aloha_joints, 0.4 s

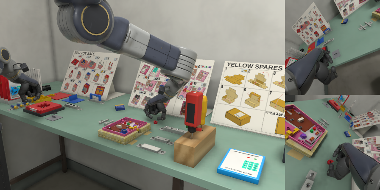R joints 39 66 -92 37 115 -61 -85, 593 -265 16, 0 0 -100, 36 93 0, 14, tips 17 26 107, 17 68 108, 7 43 74, -10 41 66, -21 39 59. L joints -4 4 20 120 14 -90 -23, 422 238 115, 0 0 -100, -98 18 0, 3, tips 18 -33 106, 18 -60 107, 7 -43 74, -10 -40 66, -22 -39 60. Torso joints 622. Base. Camera -454 -484 428, 93 25 -27, 25 -97 -1
[-0.068, 0.069, 0.351, 2.087, 0.252, -1.563, -0.394, 0.04, 0.018, -0.033, 0.106, 0.018, -0.060, 0.107, 0.007, -0.043, 0.074, -0.010, -0.040, 0.066, -0.022, -0.039, 0.060, 0.683, 1.154, -1.599, 0.652, 2.015, -1.065, -1.475, 0.15, 0.017, 0.026, 0.107, 0.017, 0.068, 0.108, 0.007, 0.043, 0.074, -0.010, 0.041, 0.066, -0.021, 0.039, 0.059, 0.622, 0.000, 0.000, 0.000]

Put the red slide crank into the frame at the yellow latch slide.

[-0.068, 0.069, 0.351, 2.087, 0.252, -1.563, -0.394, 0.04, 0.018, -0.033, 0.106, 0.018, -0.060, 0.107, 0.007, -0.043, 0.074, -0.010, -0.040, 0.066, -0.021, -0.039, 0.060, 0.668, 1.133, -1.588, 0.617, 2.013, -1.062, -1.502, 0.15, 0.017, 0.027, 0.107, 0.017, 0.068, 0.108, 0.007, 0.044, 0.073, -0.010, 0.041, 0.066, -0.021, 0.039, 0.059, 0.622, 0.000, 0.000, 0.000]
